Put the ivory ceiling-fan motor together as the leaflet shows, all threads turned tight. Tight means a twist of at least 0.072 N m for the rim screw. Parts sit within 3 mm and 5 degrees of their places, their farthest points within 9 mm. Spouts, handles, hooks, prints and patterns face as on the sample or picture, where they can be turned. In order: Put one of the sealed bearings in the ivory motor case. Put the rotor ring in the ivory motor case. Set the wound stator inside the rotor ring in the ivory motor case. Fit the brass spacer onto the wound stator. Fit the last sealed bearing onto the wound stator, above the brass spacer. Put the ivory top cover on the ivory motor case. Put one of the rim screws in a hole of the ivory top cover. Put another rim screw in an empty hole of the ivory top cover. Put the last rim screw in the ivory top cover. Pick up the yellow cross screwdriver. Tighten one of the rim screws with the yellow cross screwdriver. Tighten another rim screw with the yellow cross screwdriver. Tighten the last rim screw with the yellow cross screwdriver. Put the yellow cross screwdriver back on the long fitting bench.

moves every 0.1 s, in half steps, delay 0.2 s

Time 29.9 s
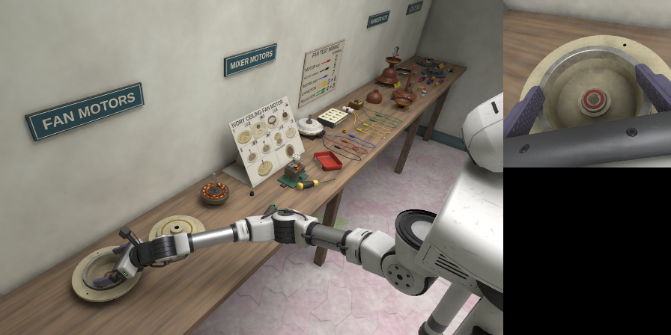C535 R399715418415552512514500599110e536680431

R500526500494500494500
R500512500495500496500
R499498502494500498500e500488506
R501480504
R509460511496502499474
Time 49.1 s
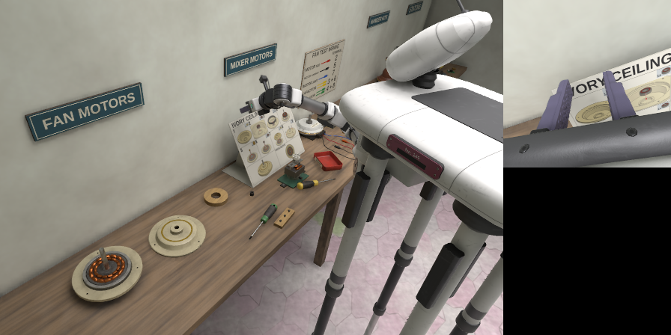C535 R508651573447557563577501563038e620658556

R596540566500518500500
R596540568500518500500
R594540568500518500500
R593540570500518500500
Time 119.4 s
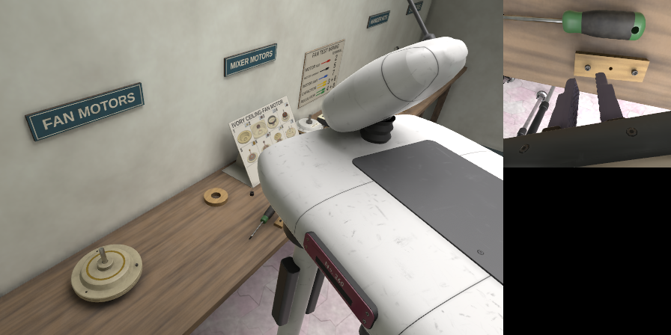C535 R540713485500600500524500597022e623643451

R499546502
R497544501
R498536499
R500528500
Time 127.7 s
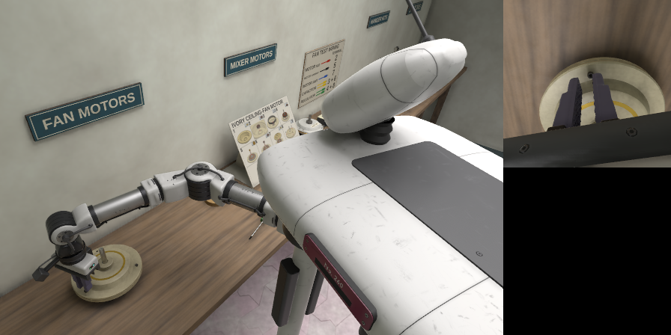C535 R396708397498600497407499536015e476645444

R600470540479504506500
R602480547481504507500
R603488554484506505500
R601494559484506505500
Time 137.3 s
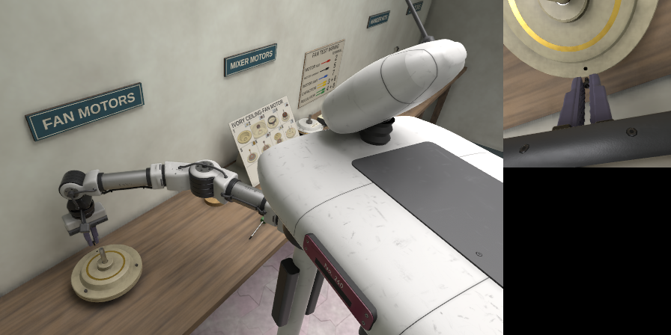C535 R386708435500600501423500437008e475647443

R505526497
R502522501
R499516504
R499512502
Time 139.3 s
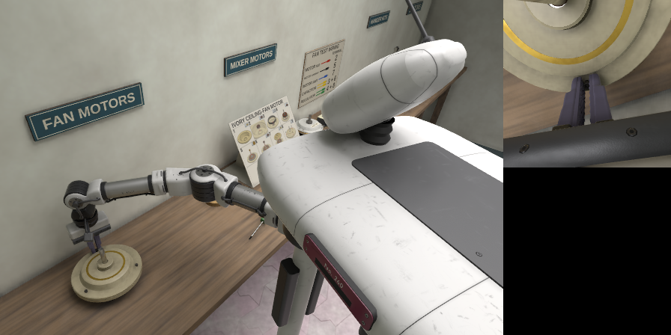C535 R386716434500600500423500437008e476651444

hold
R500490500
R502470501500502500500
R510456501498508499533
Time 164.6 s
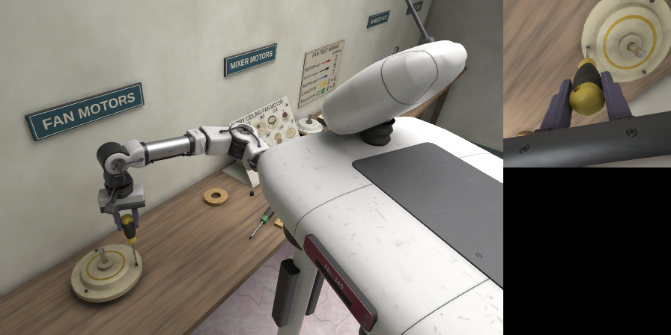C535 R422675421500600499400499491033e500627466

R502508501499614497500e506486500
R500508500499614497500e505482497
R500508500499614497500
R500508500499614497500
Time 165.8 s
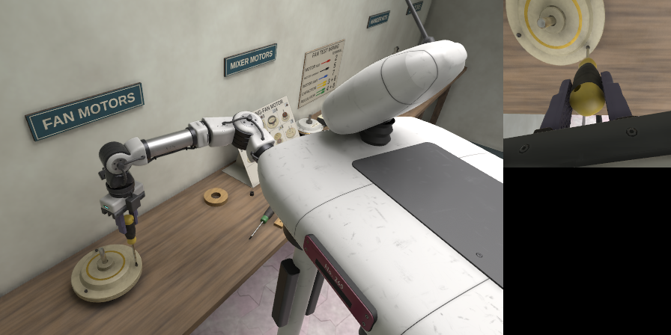C535 R422675421497600498562503578033e503618465

R500508500499614497500e500498500
R499508502498614499500e500500500
R500508500498606499500e497508501
R499508502498570499500e497508501
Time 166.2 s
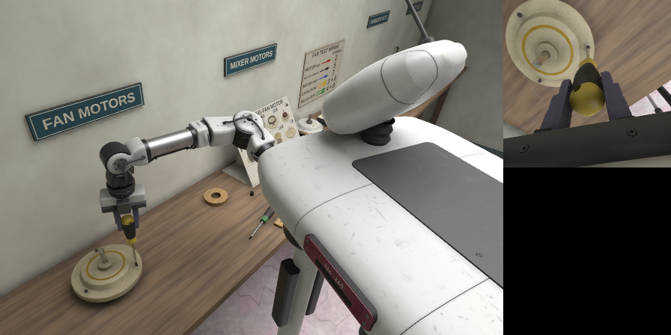C535 R422675422497600499599503512033e503617465

R499508502500530500500e497506501
R500508500500508500500e499504502
hold
hold
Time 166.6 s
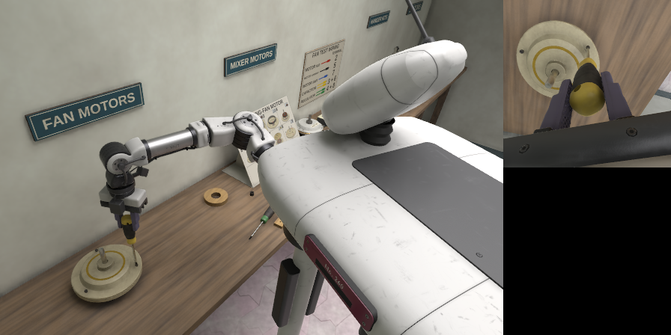C535 R422675422497600499598503480033e503618465

R499498502
R499488502500492500500
R500486500500456500500
R501490498502416501500
R500498500502390501500
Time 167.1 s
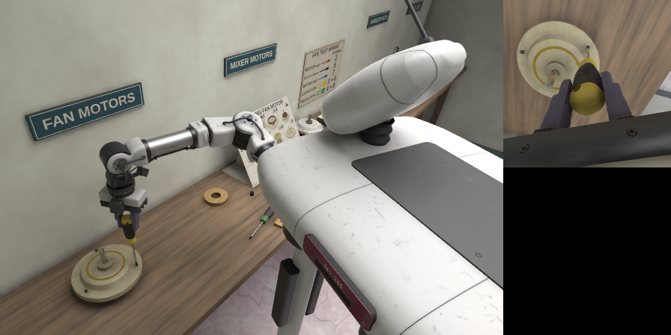C535 R422674422497600499599503484033e503618465

R498500499502386501500
R500500500501386503500
R501498498501384503500
R502498501500384500500
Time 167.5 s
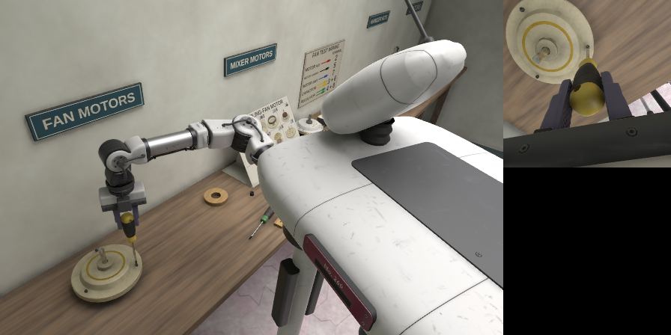C535 R422674422497600499584503555033e502623466

R500500500502384501500
R500500500502386501500
R500500500502384501500e493526502
R500500500500384500500
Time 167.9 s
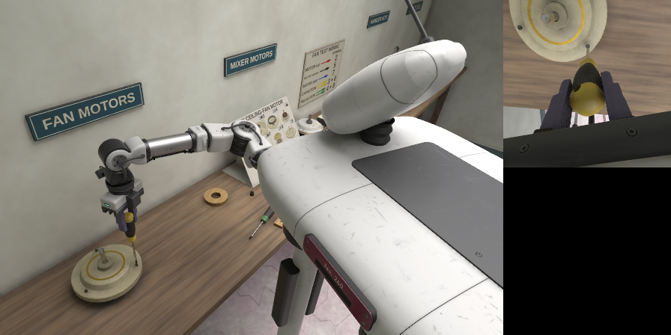C535 R422674422498600498519503598033e501627467

R500500500500384500500
R500498500502386501500
R500498500501386503500
R501498498501384503500
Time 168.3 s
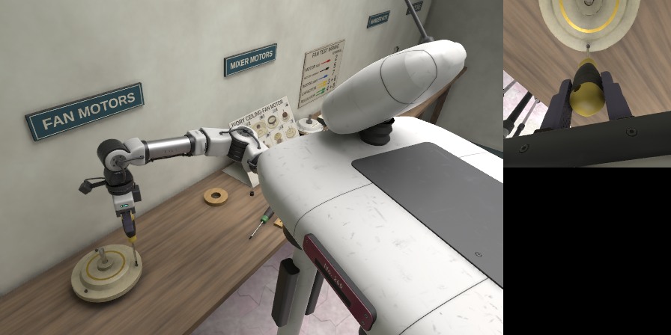C535 R422674422500600498443502582033e500631467

R502500501500384500500e499492497
R500500500502384501500
R500500500502384501500
R500500500502384501500
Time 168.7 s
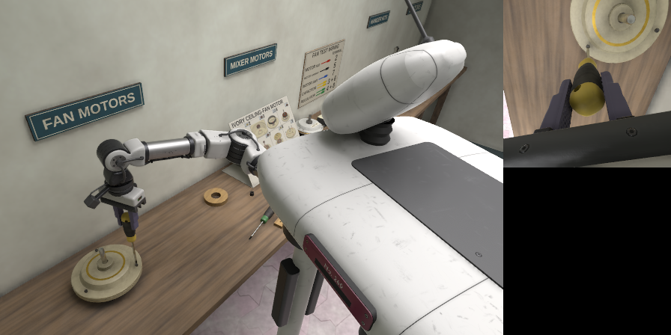C535 R422674422500600499401500516033e499631467

R500500500502384501500
R500498500500386500500e504494501
R500498500500386500500e506480500
R499498502502384501500
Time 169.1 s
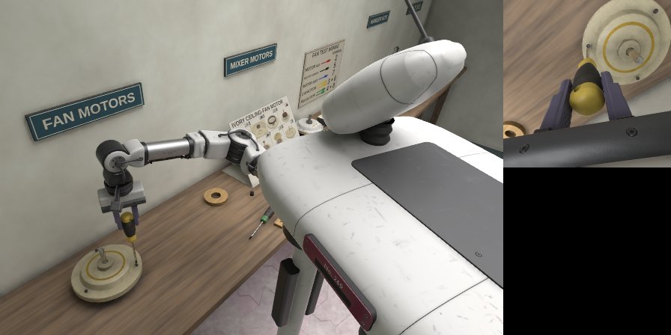C535 R422674422499600500420499440033e499632467

R500502500502392501500
R500508500502428501500
R500514500500478500500
R500512500500538500500
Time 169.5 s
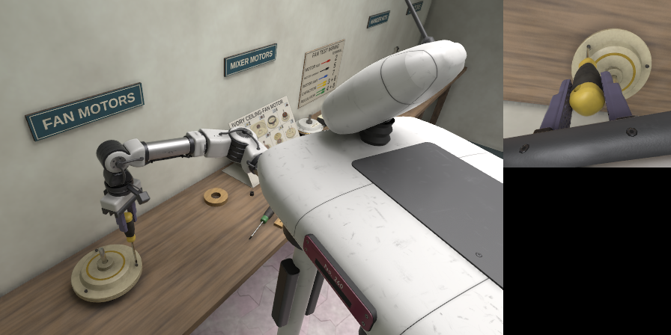C535 R422674422499600500483500401033e499632467

R500508500498586499500
R500510500498612499500
R499506502499618497500
R500504500501616498500
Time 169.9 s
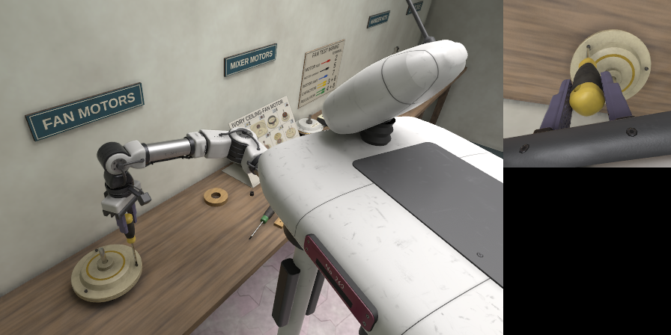C535 R422675422499600500453499412034e500631467

R502504501501616498500
R502504501501618498500
R501504503499618497500
R502504501499618497500
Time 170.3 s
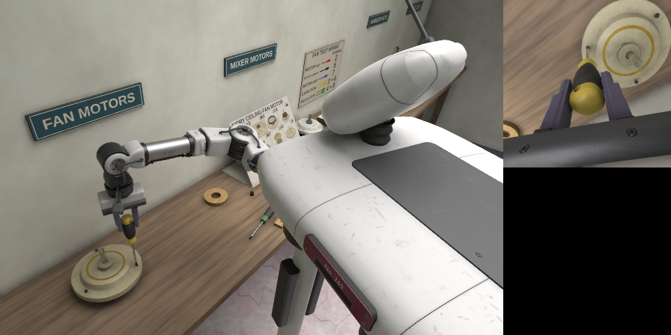C535 R422675421499600499404499472033e500627467

R500504500499616497500
R500504500499616497500e501492498
R500504500499618497500
R502504501499618497500
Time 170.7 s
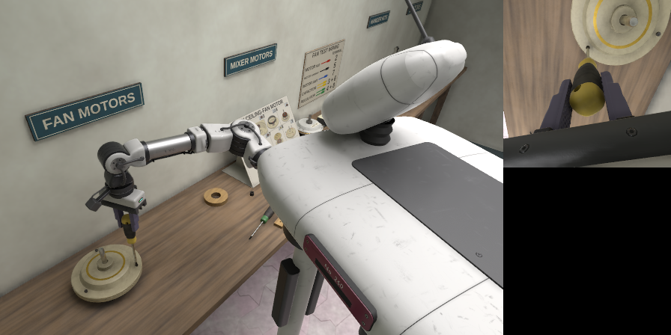C535 R422675421499600498413500549033e501624466

R502504501499618497500e506486500
R502504501499616497500
R500504500499616497500
R500504500499618497500
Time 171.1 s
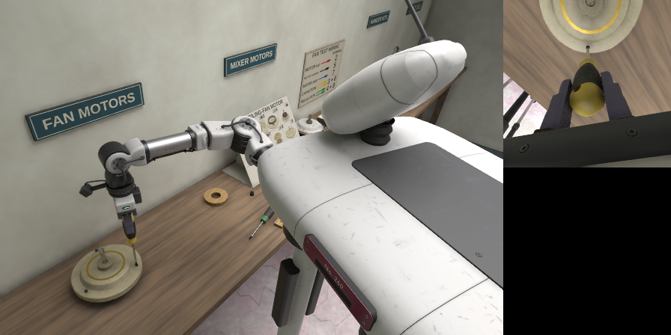C535 R422675422498600498475502597033e502621466

R500506500499618497500
R500506500499618497500e502500501
R500506500498618499500
R500506500498618499500e501504503
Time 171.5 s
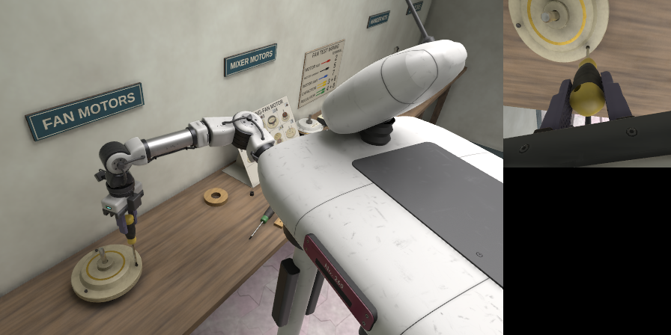C535 R422675422498600498552503585033e503617465

R500506500498616499500
R500506500499616497500e497512503
R499504502498608499500
R499496502e497508501
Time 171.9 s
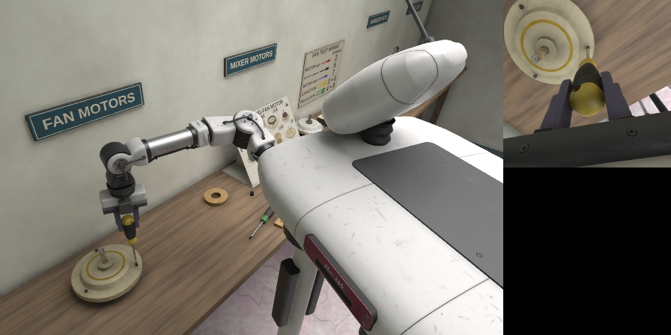C535 R422675422497600499597503522033e503617465

R499490502500506500500
R500488500502446501500
R501492498502410501500
R501498498502392501500
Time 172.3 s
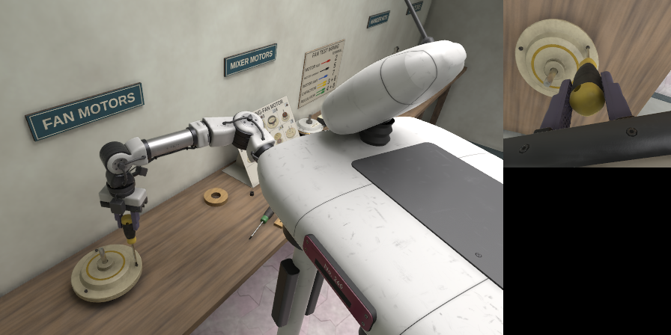C535 R422674422497600499600503492033e503618465

R498498499500388500500
R500498500500386500500
R500500500501386503500
R500500500501388503500e501512504
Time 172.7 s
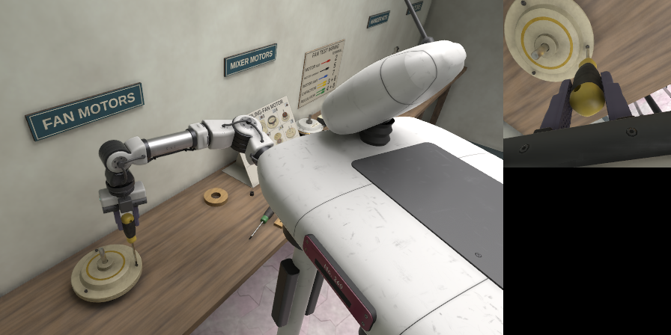C535 R422674422498600498579503562033e502623466

R500500500501388503500
R500498500500388500500
R501500498502386501500
R500498500502386501500
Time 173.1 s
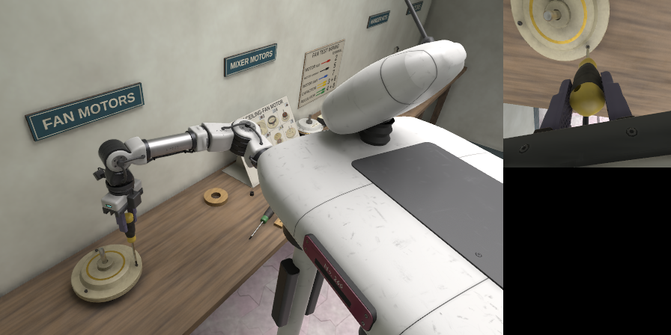C535 R422674422498600498512503599033e501626467

R502500501502386501500
R500498500500388500500
R500498500500388500500
R500500500502388501500
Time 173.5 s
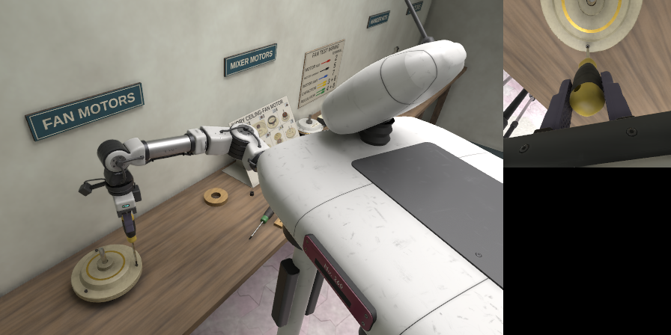C535 R422674422499600498438501579033e500629467

R500500500501386503500
R500498500501386503500
R500498500500388500500
R500500500502388501500e498504499
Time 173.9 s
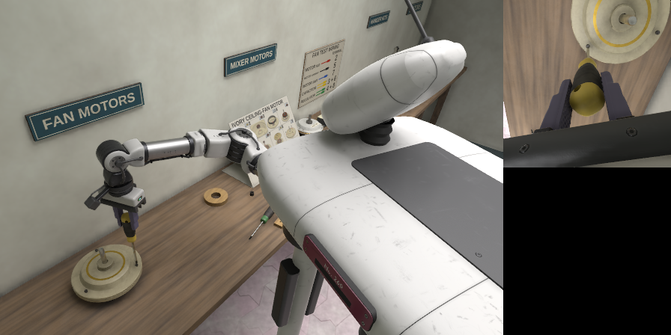C535 R422674422500600499401500512033e499632467

R500500500502386501500
R502498501502386501500e504482499
R500500500500388500500e506480500
R500498500502388501500
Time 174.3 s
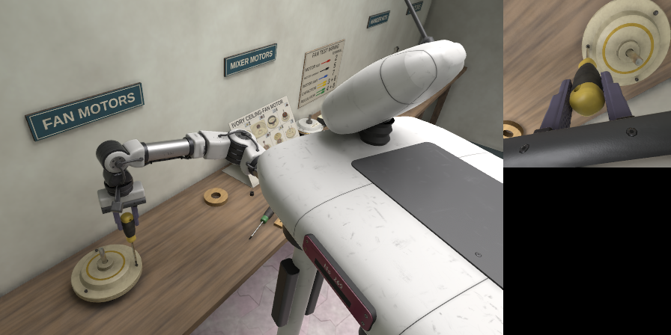C535 R422674422499600500421499439033e499632467

R500498500502394501500
R500498500502430501500
R500500500500470500500
hold
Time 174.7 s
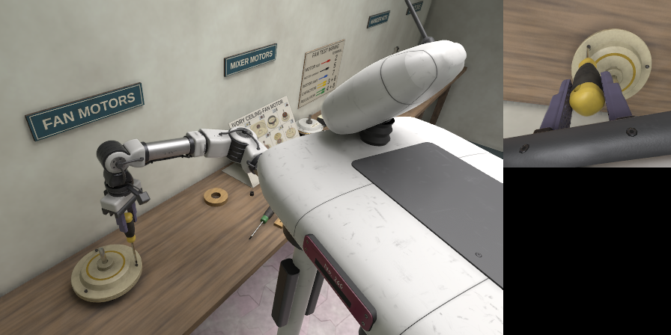C535 R422674422499600500483500401033e499631467

hold
hold
R500508500
R498514499500508500500
R500514500500546500500
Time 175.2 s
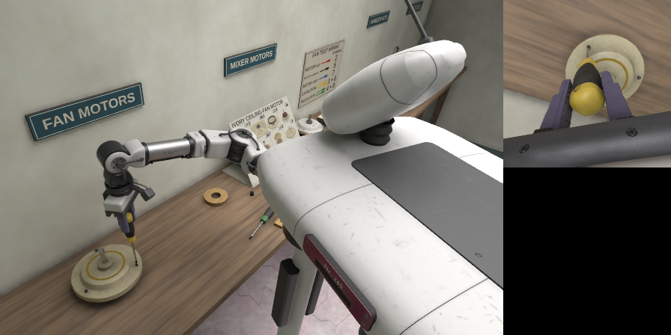C535 R422674422499600500489500401033e499632467

R500506500500586500500
R500504500500610500500
R500504500499616497500
R500506500498616499500
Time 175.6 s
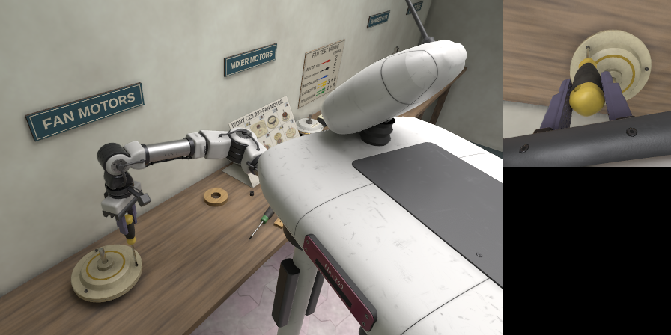C535 R422675421499600500453500412033e500631467

R500506500498616499500
R500506500498616499500
R500506500499618497500
R500506500499618497500
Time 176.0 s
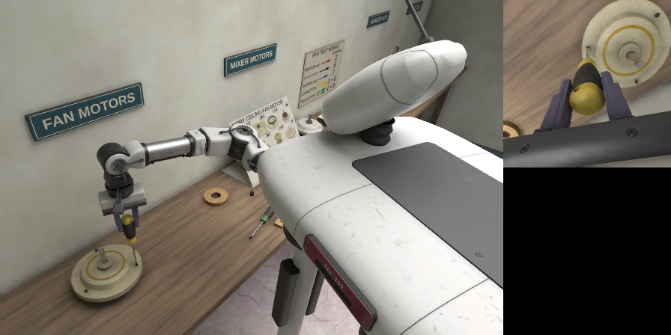C535 R422675421499600499404499472033e500627467

R500506500499616497500
R500506500498616499500
R500506500498616499500
R500506500498618499500
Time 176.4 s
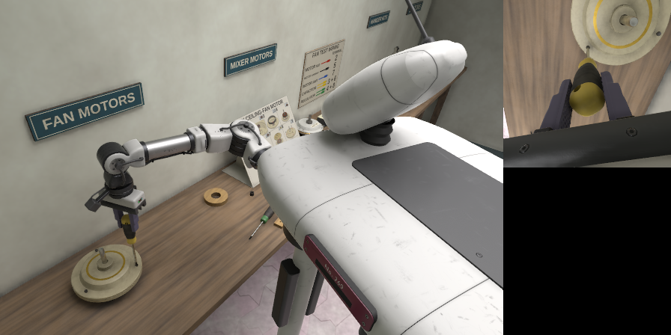C535 R422675421500600498413500550033e501623466

R500506500499618497500
R500506500499616497500e505484497
R500506500498616499500
R500506500498616499500e504496501
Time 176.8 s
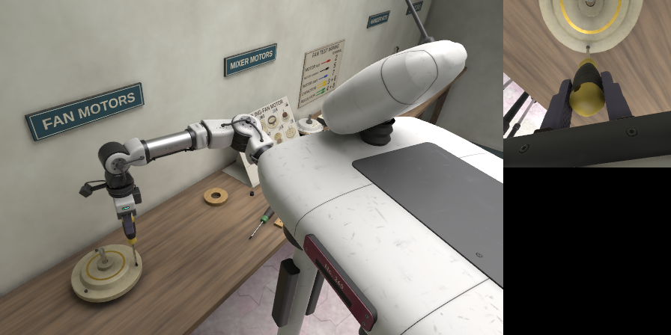C535 R422675421499600498476502597033e502619465

R500506500498618499500e501504503
R500506500499616497500
R500506500498616499500e501506503
R500506500498616499500
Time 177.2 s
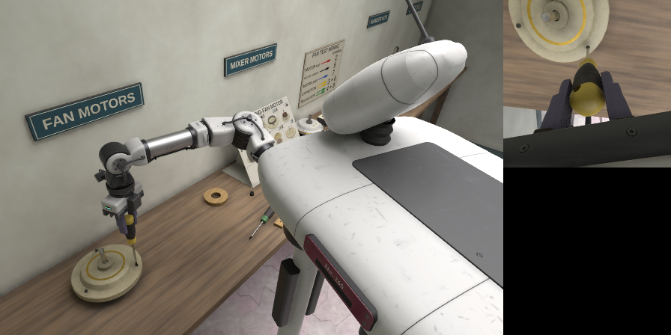C535 R422675421498600498552503585033e503617465

R500506500498618499500e501494498
R500506500498618499500e497506501
R500504500498608499500
R500498500
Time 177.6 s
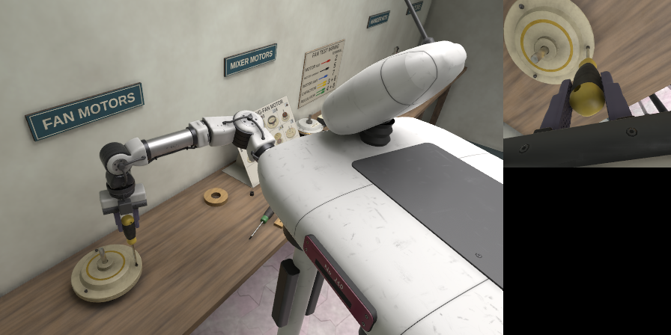C535 R422675421497600499598503522033e503617465

R500490500498504499500
R500488500500446500500e496516505
R500492500502410501500
R500498500501392503500
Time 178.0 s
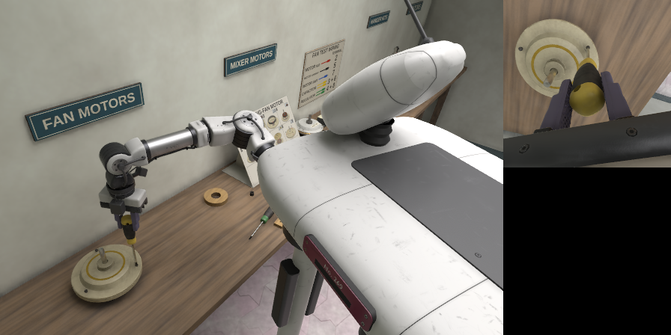C535 R422675421497600499600503492033e503618465

R499500497501388503500
R500498500502386501500
R500500500502386501500
R500500500500388500500e496512501
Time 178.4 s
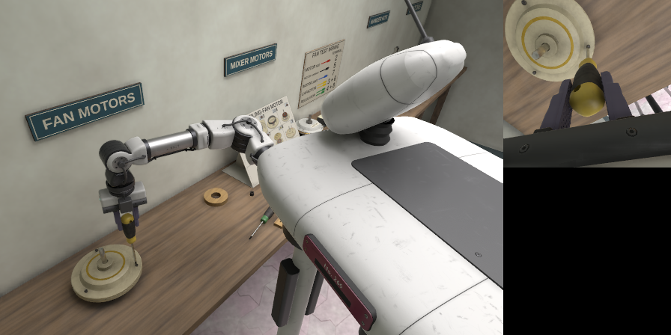C535 R422674421497600498579503561033e502623467

R500500500500388500500
R500498500502388501500
R500498500501388503500
R500498500501386503500
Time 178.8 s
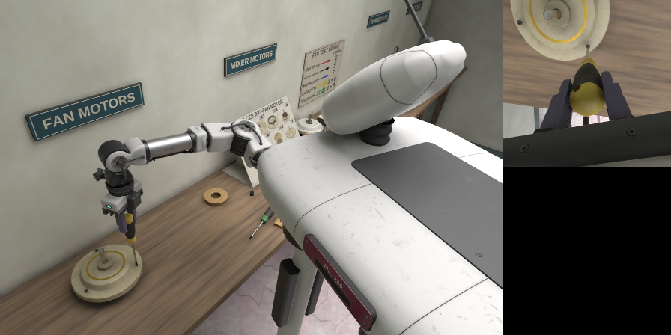C535 R422674421499600497512503599033e501626467

R502500501502386501500
R502500501502386501500
R501498498500388500500
R500500500500388500500
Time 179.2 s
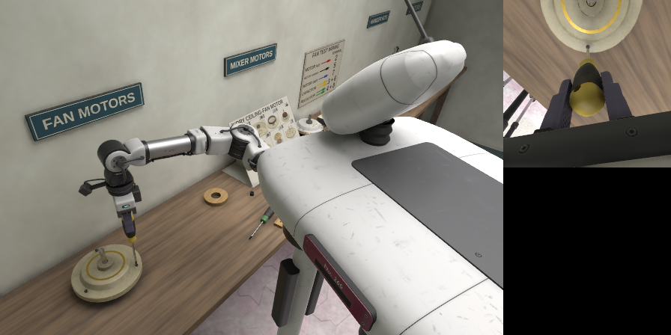C535 R422674422499600498439501579033e500629467

R500500500502388501500
R500500500502386501500
R501498498502386501500e500502500
R500498500500388500500e501490498
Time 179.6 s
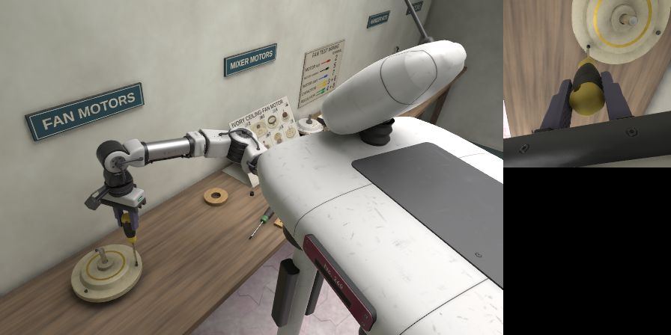C535 R422674422500600499401500513033e499632467

R499498502500388500500
R499498502502388501500
R500500500501386503500
R500500500501386503500
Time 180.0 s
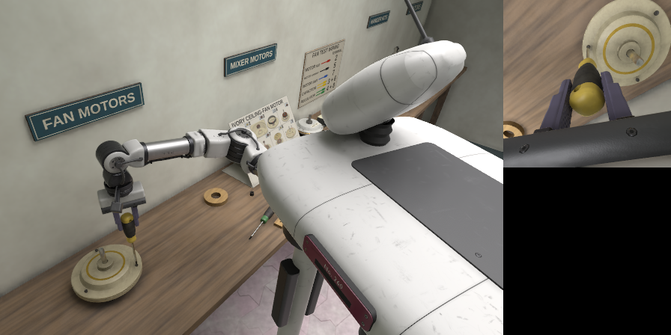C535 R422674422500600500421500439033e499632467

R500502500500394500500
R500508500500430500500
R498514499500478500500
R500512500500540500500
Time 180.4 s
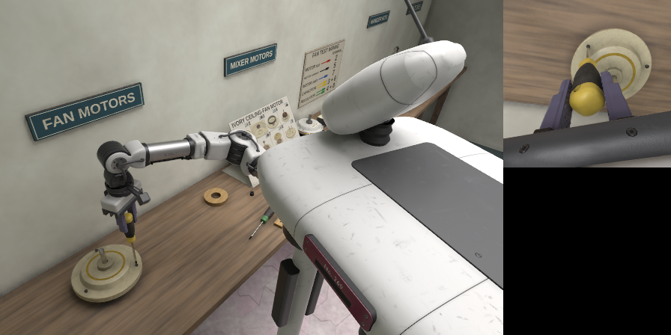C535 R422674422499600500483500401033e499634467

R500506500501586498500
R500506500501610498500
R500506500499616497500
R502506501498618499500
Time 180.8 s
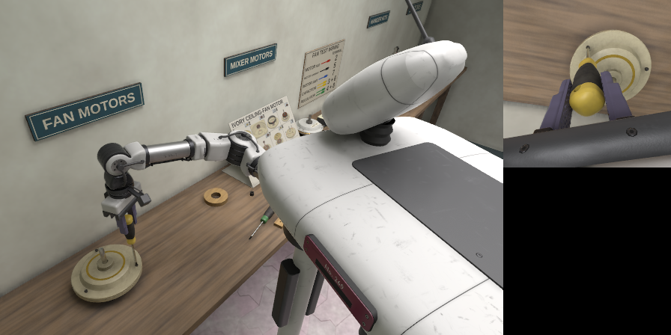C535 R422676421499600500453500412033e499633467

R502506501498618499500
R500506500499618497500
R500506500499618497500
R500506500499618497500
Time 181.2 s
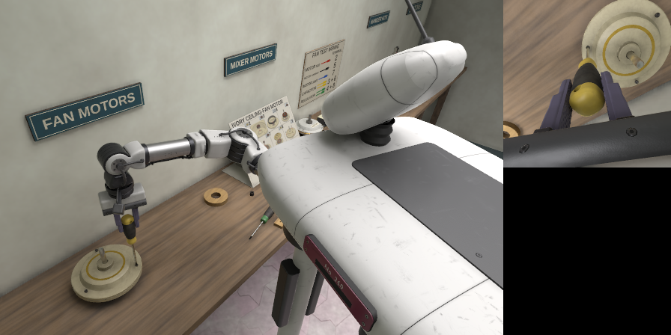C535 R422676422499600499404499472033e500630467

R501506498499618497500
R501506498499618497500e506492502
R501506498498618499500
R500506500498618499500
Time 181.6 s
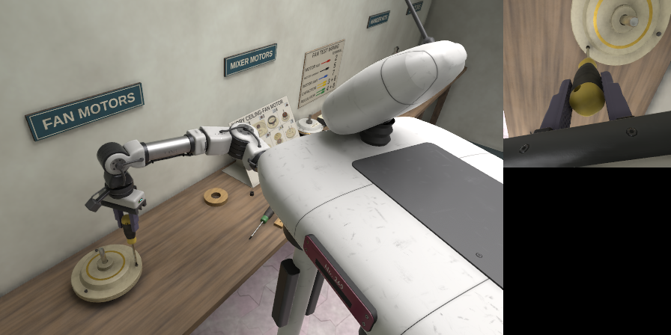C535 R422676421500600498413500550033e501627467

R500506500498618499500e506494502
R500506500498618499500
R500506500498618499500
R500506500498618499500
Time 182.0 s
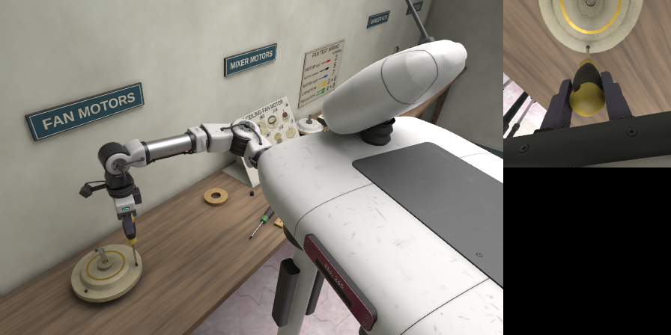C535 R422676421498600498475501597033e502625467

R500508500498616499500
R500508500498616499500
R499508502496618499500
R499508502496618499500
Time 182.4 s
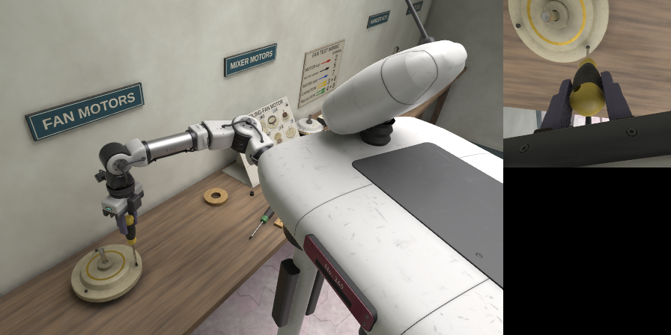C535 R422676421497600498552503585033e503620466

R498508499499618497500e498502499
R498508499499618497500e496510501
R500508500498610499500e498500499
R499508502498574499500
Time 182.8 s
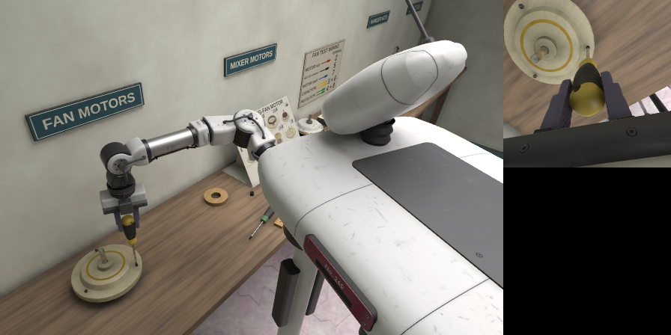C535 R422676421497600499598503522033e503618465

R500508500
R500508500500508500500
hold
hold
